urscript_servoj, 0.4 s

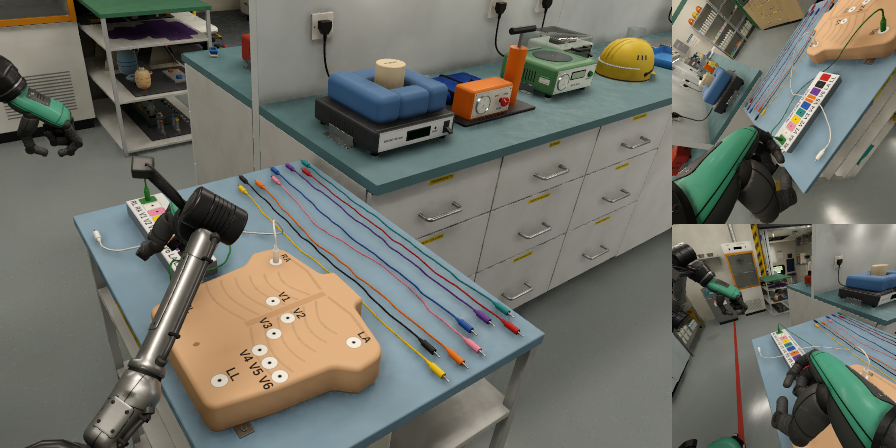R joints 100 40 -54 83 121 -84 12, 535 -68 1029, -53 44 -73, 64 77 0, 5, tips 18 33 107, 18 62 108, 7 43 74, -10 40 66, -21 39 59. L joints 112 72 -54 113 89 -102 19, 482 309 1034, -8 16 -98, -95 28 12, 6, tips 18 -32 106, 18 -62 108, 6 -43 74, -9 -40 66, -21 -39 59. Torso joints 115. Base. Camera 357 -791 1523, 50 68 -53, 82 -57 5
servoj([1.7529, 0.7062, -0.9362, 1.4483, 2.1162, -1.4594, 0.2138]) # right
rq_move(242) # right
set_thumb([0.018, 0.033, 0.107]) # right
set_index([0.018, 0.062, 0.108]) # right
set_middle([0.007, 0.043, 0.074]) # right
set_ring([-0.010, 0.040, 0.066]) # right
set_little([-0.021, 0.039, 0.059]) # right
servoj([1.9615, 1.2653, -0.9399, 1.9710, 1.5487, -1.7752, 0.3384]) # left
rq_move(239) # left
set_thumb([0.018, -0.032, 0.106]) # left
set_index([0.018, -0.062, 0.108]) # left
set_middle([0.006, -0.043, 0.074]) # left
set_ring([-0.009, -0.040, 0.066]) # left
set_little([-0.021, -0.039, 0.059]) # left
set_torso([0.115])
set_base([0.000, 0.000, 0.0000])

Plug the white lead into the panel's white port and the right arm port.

servoj([1.7519, 0.7062, -0.9365, 1.4485, 2.1159, -1.4586, 0.2136]) # right
rq_move(241) # right
set_middle([0.006, 0.043, 0.073]) # right
set_little([-0.021, 0.040, 0.059]) # right
servoj([2.0008, 1.2031, -1.0732, 2.0965, 1.2753, -1.8129, 0.4238]) # left
rq_move(238) # left
set_thumb([0.018, -0.032, 0.107]) # left
set_ring([-0.010, -0.040, 0.066]) # left
set_base([0.000, 0.000, 0.0001])
